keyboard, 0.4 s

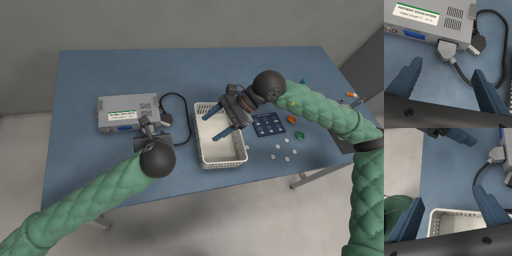R 149 551 334, -62 74 -26, -39 0 92, 70. L -43 627 329, -17 71 68, 97 0 23, 70. Camera 785, 13 85 50, 99 -15 0

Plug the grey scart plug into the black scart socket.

esc
